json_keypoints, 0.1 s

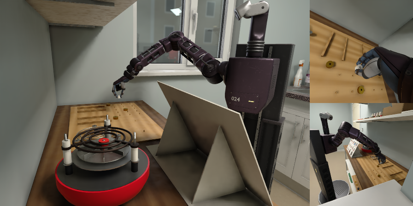R 254 -633 121, 8 5 -100, 57 -82 0, 9, tips 13 28 104, 20 49 105, 4 50 105, -8 34 49, -18 33 44. Base. Camera 985 233 375, -75 -61 -25, -64 77 2
{"arm": {"points": [245.3, -639.4, 240.6, 246.0, -621.0, 121.1, 262.7, -644.8, 121.1], "thumb": [13.1, 28.0, 104.3], "index": [20.5, 49.3, 104.8], "middle": [4.5, 50.1, 105.1], "ring": [-8.2, 33.8, 48.7], "little": [-17.8, 33.3, 43.9]}, "base": [0.0, 0.0, 0.000]}

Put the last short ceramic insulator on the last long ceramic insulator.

{"arm": {"points": [281.0, -605.8, 268.1, 285.1, -590.5, 148.8, 296.8, -606.7, 148.8], "thumb": [13.2, 41.0, 100.3], "index": [18.3, 42.1, 102.4], "middle": [4.5, 43.3, 102.3], "ring": [-8.2, 34.5, 47.3], "little": [-17.7, 34.0, 43.4]}, "base": [-0.1, 0.0, 0.000]}
